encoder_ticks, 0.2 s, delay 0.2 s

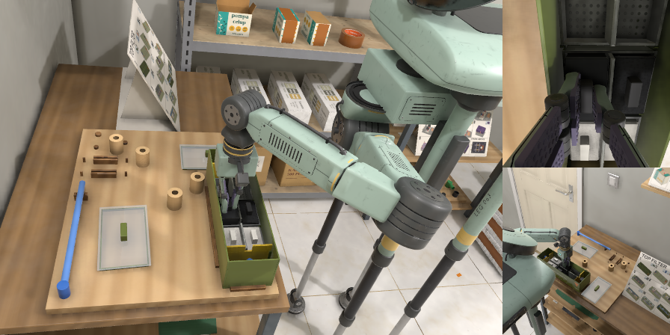R joints -83 102 76 135 -107 -93 37, 543 85 100, 0 4 -100, -100 0 0, 11. Torso joints 605. Base. Camera 730 754 779, -24 -74 -63, -97 18 16
1101,3211,2914,3580,829,991,2470,11,605,0,0,2048

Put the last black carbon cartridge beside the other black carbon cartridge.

1084,3192,2936,3581,841,1013,2490,0,605,0,0,2048
